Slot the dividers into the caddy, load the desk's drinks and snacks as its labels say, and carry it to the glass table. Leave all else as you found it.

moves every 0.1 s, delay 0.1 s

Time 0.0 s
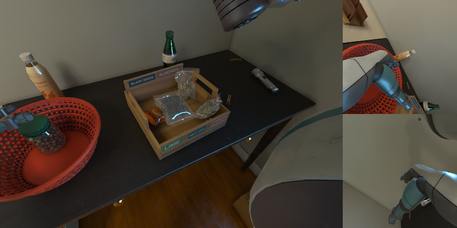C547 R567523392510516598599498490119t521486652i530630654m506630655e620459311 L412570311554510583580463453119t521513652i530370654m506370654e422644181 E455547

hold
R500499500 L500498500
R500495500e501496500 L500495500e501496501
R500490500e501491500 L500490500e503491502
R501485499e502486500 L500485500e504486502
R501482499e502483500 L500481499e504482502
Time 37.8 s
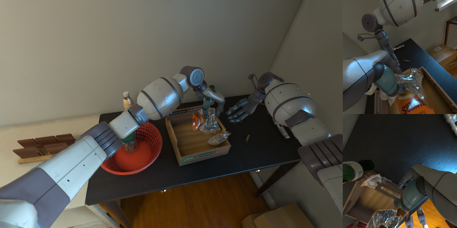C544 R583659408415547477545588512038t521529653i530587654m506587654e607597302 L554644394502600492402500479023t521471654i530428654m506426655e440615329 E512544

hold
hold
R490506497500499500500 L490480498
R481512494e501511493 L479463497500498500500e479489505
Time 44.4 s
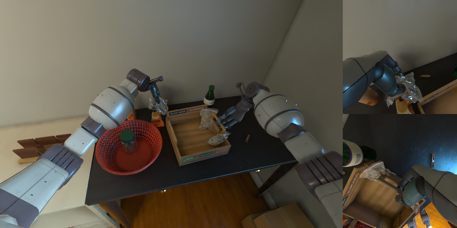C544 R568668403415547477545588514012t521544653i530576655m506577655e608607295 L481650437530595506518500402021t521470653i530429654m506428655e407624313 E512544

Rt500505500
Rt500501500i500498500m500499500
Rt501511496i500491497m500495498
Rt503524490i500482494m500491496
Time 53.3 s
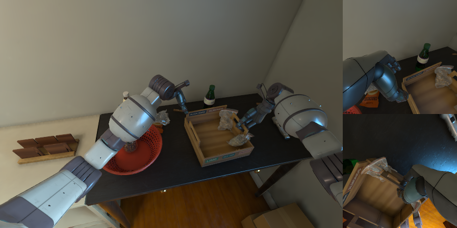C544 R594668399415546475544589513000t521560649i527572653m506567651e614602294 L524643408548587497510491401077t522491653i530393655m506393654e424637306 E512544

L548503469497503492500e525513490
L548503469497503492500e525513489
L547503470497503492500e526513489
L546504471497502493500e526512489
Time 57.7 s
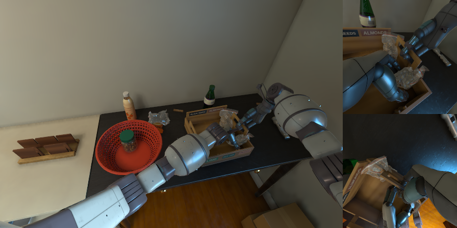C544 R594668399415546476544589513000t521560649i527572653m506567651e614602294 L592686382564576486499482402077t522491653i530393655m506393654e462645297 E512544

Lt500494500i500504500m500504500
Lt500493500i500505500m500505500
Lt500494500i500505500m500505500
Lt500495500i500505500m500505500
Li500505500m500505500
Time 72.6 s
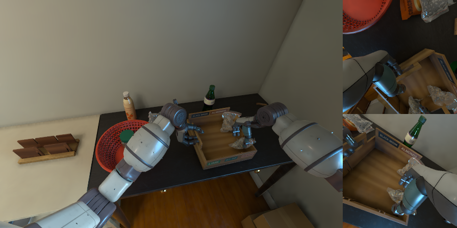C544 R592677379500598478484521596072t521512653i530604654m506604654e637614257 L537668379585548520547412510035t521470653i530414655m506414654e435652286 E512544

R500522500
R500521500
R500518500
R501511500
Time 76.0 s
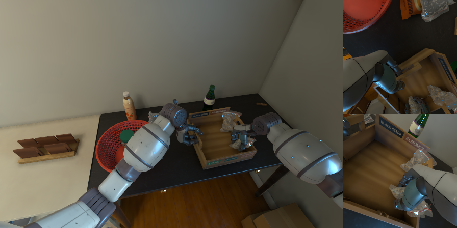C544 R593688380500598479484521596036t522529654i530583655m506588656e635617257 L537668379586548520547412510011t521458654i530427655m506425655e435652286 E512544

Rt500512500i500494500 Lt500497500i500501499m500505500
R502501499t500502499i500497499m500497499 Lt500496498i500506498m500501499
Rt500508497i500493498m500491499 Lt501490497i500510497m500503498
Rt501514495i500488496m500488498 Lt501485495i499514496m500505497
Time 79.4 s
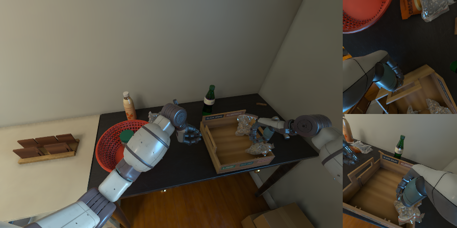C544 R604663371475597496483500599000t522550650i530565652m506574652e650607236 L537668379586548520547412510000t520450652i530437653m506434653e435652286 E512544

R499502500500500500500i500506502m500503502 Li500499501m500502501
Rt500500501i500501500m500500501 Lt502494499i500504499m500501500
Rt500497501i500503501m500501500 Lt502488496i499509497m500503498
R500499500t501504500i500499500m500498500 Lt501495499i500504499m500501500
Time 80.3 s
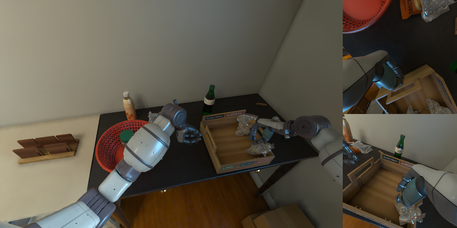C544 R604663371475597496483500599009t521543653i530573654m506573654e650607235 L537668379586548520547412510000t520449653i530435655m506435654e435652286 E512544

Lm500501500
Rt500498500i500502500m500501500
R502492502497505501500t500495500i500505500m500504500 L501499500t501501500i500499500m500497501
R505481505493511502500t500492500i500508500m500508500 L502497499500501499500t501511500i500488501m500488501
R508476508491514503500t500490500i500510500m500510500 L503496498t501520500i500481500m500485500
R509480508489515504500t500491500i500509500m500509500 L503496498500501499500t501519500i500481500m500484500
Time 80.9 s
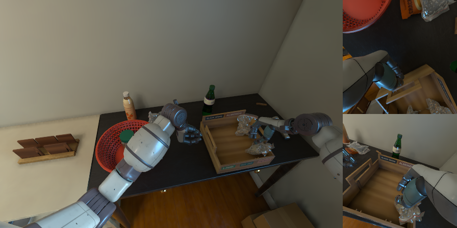C544 R605658372472596492493506600021t521537653i530579654m506579654e650606238 L538667379586547519546412509006t521455653i530429655m506428654e436652286 E512544

R510486508489516504500 L504497498500501499500i500489499m500489500
R510488508490516503500 L504495498500502499500
R511491508490515503500 L504496498
R512493509490515503500 L503496498500501499500
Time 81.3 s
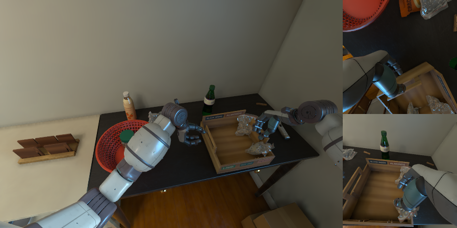C544 R609653375464592485514521597035t521530653i530586654m506586654e649604244 L539665377587546518545411508035t522470653i530414654m506414654e436652287 E512544

R512494509489516503500 L503496498500501499500
R512495509489516503500 L503496498500501499500
R513495509490515503500 L503496498500502499500
R513496508490515503500 L503496498
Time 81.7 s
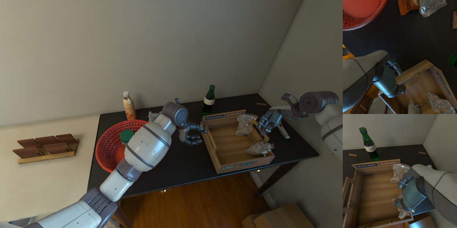C544 R614650378455587480533537587036t521530653i530586654m506586654e648603251 L541664377588545516544411508036t522471653i530414654m506414654e437652287 E512544

R512496508490515503500 L503496498500501499500
R512496509490515503500 L504496498500501499500
R512497509490516503500 L503498498500501499500
R512497509489516503500
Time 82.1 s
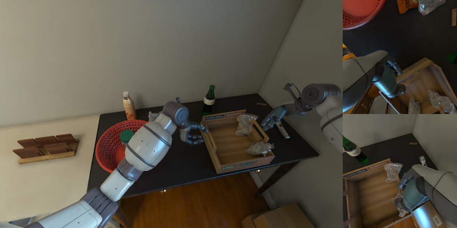C544 R618648382445581479548551572036t521530653i530586654m506586654e645601258 L542662376589544515544410507036t522471653i530414654m506414654e438652287 E512544

R513497508489515503500
R512498509490515503500
R513501509490515503500
R513503510490515503500
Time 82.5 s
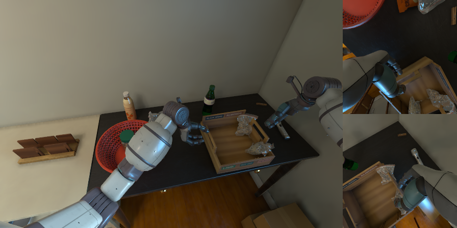C544 R623647385436575480559563551036t521530653i530586654m506586654e642599266 L542662375589544515543410507036t522471653i530414654m506414654e438652287 E512544

R513506512490515503500
R513509513490516503500
R513513514490516503500
R513515514490515503500
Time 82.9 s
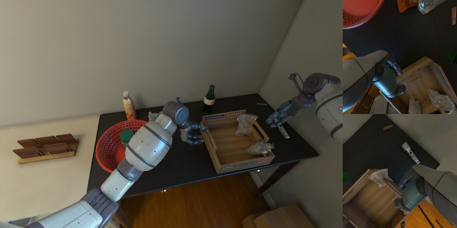C544 R628650390428568485563573527036t521530653i530586654m506586654e636597276 L542662375589544515543410507036t522471653i530414654m506414654e438652287 E512544

R509511511493511502500
R504505505
R501501500499501499500
hold
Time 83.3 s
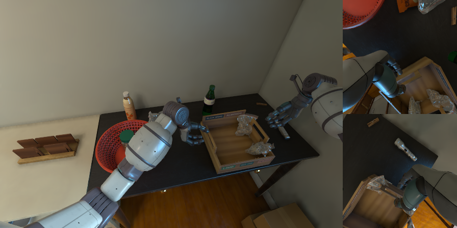C545 R630654394425565488563576512036t521530653i530586654m506586654e632595281 L542662375589544515543410507036t522471653i530414654m506414654e438652287 E512544

hold
hold
R500500501
R498502500 L502501501
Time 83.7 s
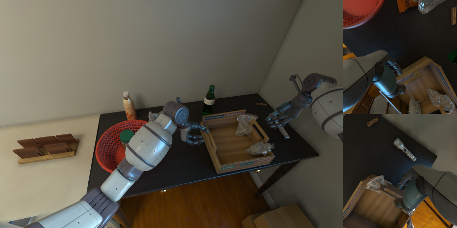C544 R631654394425565488564576512036t521530653i530586654m506586654e632595282 L542662375589544515543410507036t522471653i530414654m506414654e438652287 E512544

R490507499 L509504504
R483513497500499500500 L516507506
R482516496e500509493 L518508504
R485514496 L516507501
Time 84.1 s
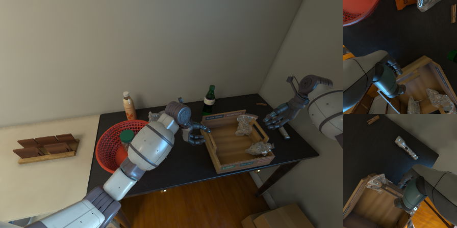C544 R626657393425565487564576513036t521530653i530586654m506586654e632599280 L546664377589544514543410507036t522471653i530414654m506414654e442651288 E512544

R487511495 L514506499
R487511493 L512506497
R489510493 L512505497
R491508494 L511505498
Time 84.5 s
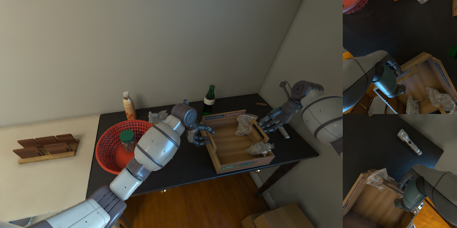C544 R621662391425565487564576513036t521530653i530586654m506586654e632602277 L552667377589544514543410507036t522471653i530414654m506414654e445652288 E512544

R494506497 L507504499
R498502499
hold
Lm500499501
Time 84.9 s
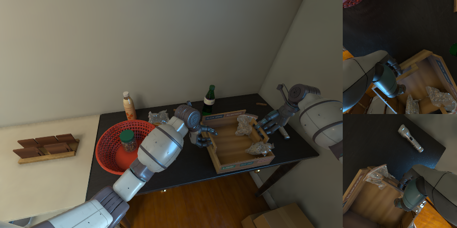C544 R619664389425565488564576513036t521530653i530586654m506586654e632603276 L554668376589544515543410507036t522471653i530414654m506415654e447652288 E512544

L501500500
Lm500498501
R501499500
hold
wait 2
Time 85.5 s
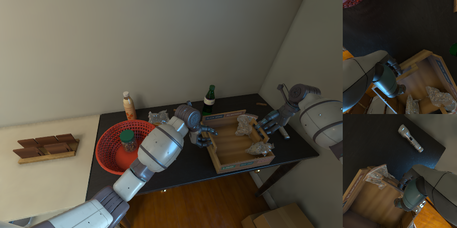C544 R619664389425565487564576513036t521530653i530586654m506586654e632603276 L555668376589544515543410507036t521471653i530414654m506414654e447652288 E512544

Rt500502500i500499500m500498500 L501501501t500499500i500501500m500502500
Rt500505500i500496500m500495500 Lt500496500i500503500m500505500
hold
Rt500504500i500496500m500495500 Lt500496500i500504500m500505500
Rt500503500i500496500m500501500 Lt500497500i500503500m500505500
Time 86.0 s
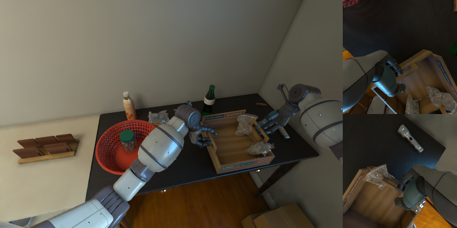C544 R619664389425565487564576513027t521535653i530583654m506582655e632603276 L555668376589544515543410507028t522467653i530417654m506420654e447652288 E512544

Rt500503500i500501500m500501500 Lt500497500i500504500m500505500
Rt500503500 Lt500497500i500504500m500505500
Rt500503500i500501500 Lt500497500m500505500
Rt500503500 Lt500497500i500504500m500505500
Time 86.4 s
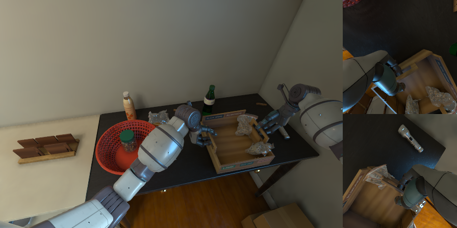C544 R619664389425565487564576513025t521538653i530584655m506583655e632603276 L555668376589544515543410507019t522464653i530422654m506426655e447652288 E512544

Rt500503500 Lt499497500i500504500m500505500
Rt500503500 Lt499497500i500504500m500500499
Rt500503500 Lt500496500i500504500m500499499
Rt500503500 Lt500496500i500504500
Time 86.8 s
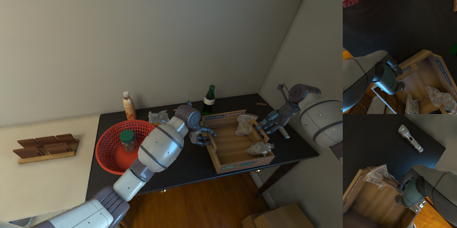C544 R619664389425565487564576513021t522542653i530584655m506583655e632603276 L555668376589544515543410507012t521460653i530427654m506427654e447652288 E512544

Rt500503500 Lt500496500i500504500
Rt500503500 Lt500496500i500499500
Lt500496500i500499500
Rt499503500 Lt501492498i499507498m500503499
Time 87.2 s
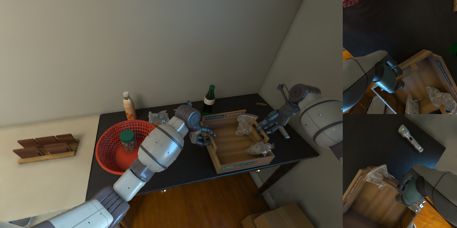C544 R619664389425565487564576513018t522545653i530584655m506583655e632603276 L555668376589544515543410507008t522456653i530427655m506427654e447652288 E512544

Lt502480492i499517494m501507497
Rt500503500 Lt504469486i499523490m501511495
Rt500503500 Lt503470486i499522490m501511495
Rt501505498i500496499m500498499 Lt503477489i499521490
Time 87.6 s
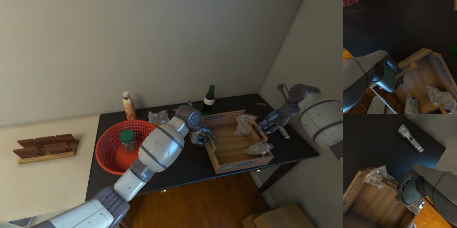C544 R618664389425565487564576513018t521545654i530583655m506583655e632603276 L555668376589544514543410507000t522446649i529433653m506435651e447652288 E512544

Rt502517493i500489497m500494498 Lt503479491m500503499
Rt504529487i500482494m500490496 Lt505477489
Rt505535484i499480493m500490496 Lt505476489i504521491m500504498
hold
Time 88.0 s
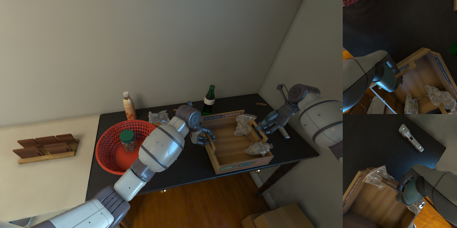C544 R618664389425565487564576513012t521547653i530579653m506580653e632603276 L556668376589544515543410507000t520446650i525433653m506436651e447652288 E512544

hold
R503499500 Lt505476489
hold
Lt504476489
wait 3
R503498500 L497498499t503476489
R503495500 L497494499
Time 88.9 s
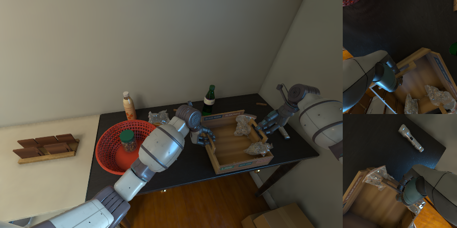C544 R618664389425565487564576513012t521547653i529579653m505580653e632603276 L556668376589544515543410507000t520446649i525432653m506436651e447652288 E512544

R501491501 L495490501e495498505
R497486506500499501500 L491486504500499501500
R490485511499498501500t504532485 L485484505t502476489
R482487513499498501500 L477486506500498501500i504522491m500504498
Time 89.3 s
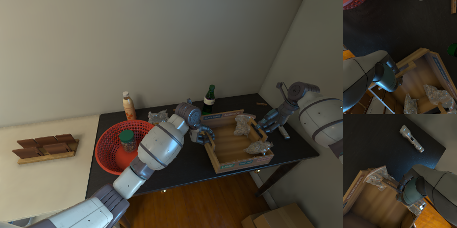C544 R615661391425565486563576513011t521548653i529580654m505580653e631602278 L553663377588545515544411507000t520446650i525432653m506436651e446650290 E512544

R476492512499498502500 L470490506500498501500
R471496508 L466494503499498501500
R469497505500499501500 L464497500i504523490m501505498
R468498503500499501500 L463499499500499501500t502476488e472500494
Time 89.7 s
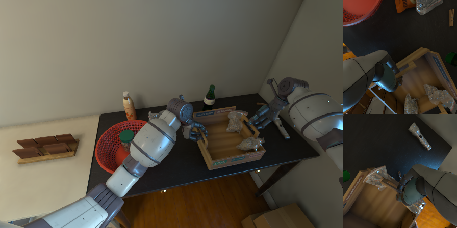C545 R603660394425564484562577514011t521548653i529580654m505580653e626603282 L541661379587546517545411510000t520446650i526432653m506436651e439650289 E512544

R468500502500499501500 L462499499e471500494
R468500503500499501500 L462498499500499501500t500476488i500521491e472499493
R470502503 L463502499i499520492
R477503503499499501500 L469504499i496517493
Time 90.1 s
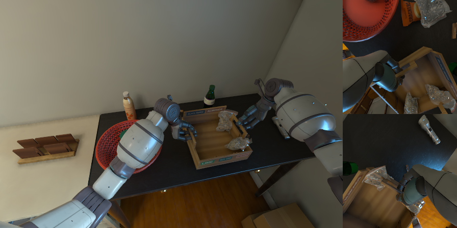C544 R589661396424563482561578515012t520548652i529579654m505581654e622607284 L528662379586547518546412511000t521445649i537436653m507436651e429651286 E512544

R486507502 L477508499501500501500t500476489i492512495
R495509501 L486510499t502476489i495514494
R502508500 L492510499i497517493
R505507500 L496509499i498519492m500506498
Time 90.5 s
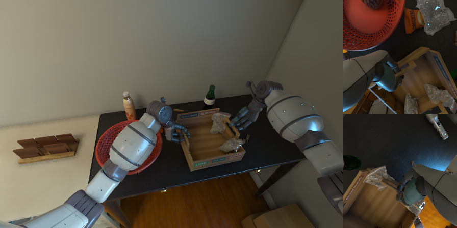C545 R584665396424562481561578515011t521548653i529579654m505580653e619609285 L523666379586547518546412511000t519444649i531434654m507436651e426651284 E512544

R505506500 L496508499
R505503500
R505502500 Li502521491
Lt504475488i502522490
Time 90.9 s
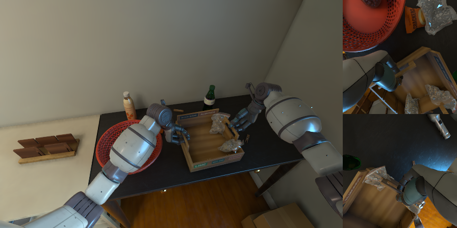C544 R584667397424562481560578515011t520546653i529578653m505579653e618610286 L523669380586547518546412510000t517445649i525433654m506436652e426652283 E512544

hold
hold
Li495517493m500506497
L497499501i494515494
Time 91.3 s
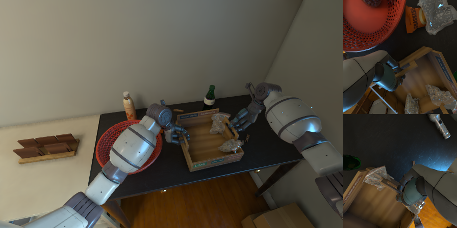C544 R584667396424562481560578515012t520546653i529578653m505578653e618610285 L523669379586547518546412511000t520444649i534435654m506437652e426652283 E512544

Li495517493
Lt503475488i498520491
hold
hold
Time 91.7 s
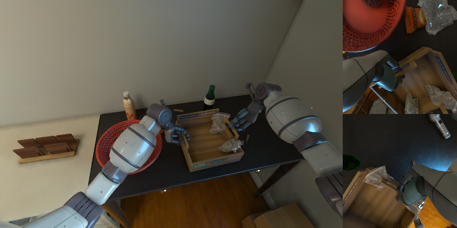C544 R584667396424562481560578515011t521546653i529578653m505578653e618610285 L523669379586547518546412511000t521444650i540436654m506437652e426652283 E512544

Li489515493
hold
Lt503475488i492517492
Rt504534485m501494498 Li498521491
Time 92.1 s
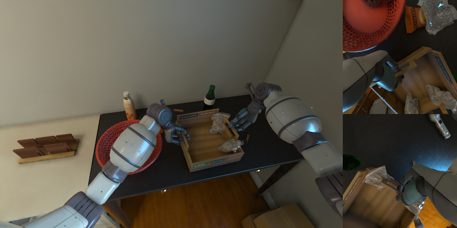C544 R584667396424562481560578515012t520546653i529577653m505578653e618610285 L523669379586547518546412511000t519443649i529433654m506437652e426652283 E512544

hold
hold
Li496520491
hold
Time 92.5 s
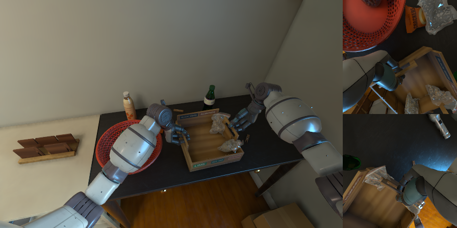C544 R584667396424562481560578515012t520546653i529577653m506578653e618609285 L523669379586547518546412511000t522443649i536434654m506438652e426652283 E512544

hold
Rt502523491i500489496m500496498 Lt500484493i490513495m500503499
Rt500506498i500497499m500499499 Lt499496498i496503499m500499500
Rt500499500i500501500m500501500 Lt500501500i500501500
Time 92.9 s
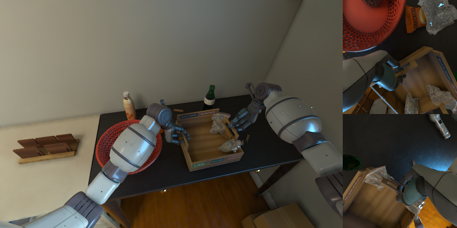C544 R584667396424562481560578515013t520544653i529577653m506578652e618609285 L523669379586547518546412512000t521443649i536433655m506438651e426652283 E512544

Li502501499m500498500
Rt500502499i500502500m500502500 Lt500501500i501501499
Rt500503499i500502500m500502500 Lt499501500i500501499m500498500
Rt500501498i500504500m500504500 Lt499508502i498496500m500492502
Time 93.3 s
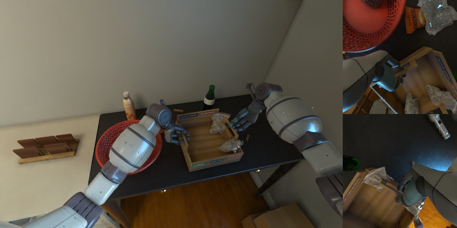C544 R584667396424562481560578515019t520540654i529579653m506580652e618609285 L522669379586547518546412511000t523446650i539431654m506436651e425652283 E512544

Rt501494499i500509501m500508501 Lt499516503i496491500m500488502
Rt501490499m500507502 Lt499521503i492486499m500486502
Rt501490499i501505501 Li495488500m500487502
Rt500495500m500501501 Lt500508501i496494500m500487502
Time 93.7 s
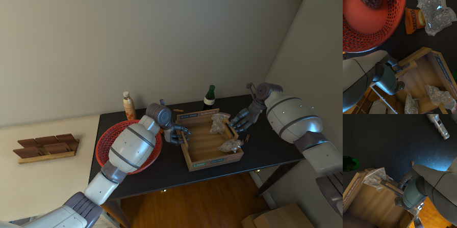C544 R585667396424562481560578515036t521531653i529588654m506588654e618609286 L522668380586547519546412510023t521465653i532418654m506426652e425652283 E512544

Rt500500501i501499500m500499500 Li498499501m500486503
Ri500498500m500498500 Lm500485503
Ri500498500m500498500 Li499500500m500484504
Ri500498500 Lm500482504
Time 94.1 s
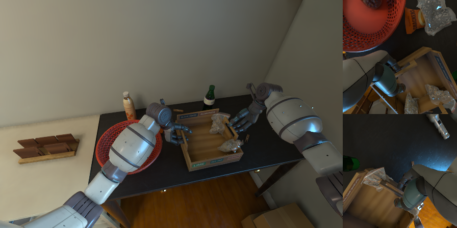C544 R585667396424562481560578515035t521531654i530586654m506586654e618609286 L522668380586548519546412510027t521468653i530416655m506424652e425652284 E512544

Rm500499500 Lm499481504
L498504500m499480504
L496504499500499501500m499480504
R502498502 L494504498500499502500m499479504
